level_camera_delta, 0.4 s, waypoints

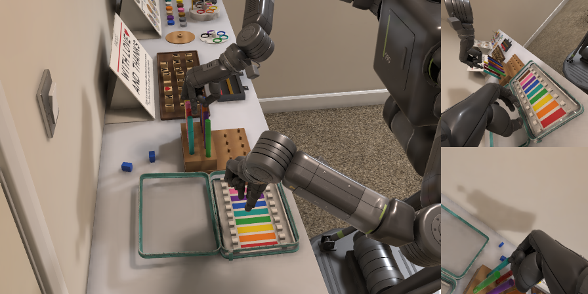R -70 666 1029, -25 97 -3, -96 -26 -12, 0, tips 21 44 80, 18 46 124, 6 44 75, -10 40 67, -22 39 60. L 50 717 757, -17 98 -2, 12 0 -99, 20, tips 15 -29 125, 24 -64 125, 6 -64 125, -10 -41 66, -21 -39 60. Base. Camera 851, -1 61 80, 100 1 0

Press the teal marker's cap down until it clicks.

R492519502500500500500t500501500i500502500m500500500r500500500l500500501 L500501500500500500499t500500500i500500500m500501500r500500500l500500500 B500500500
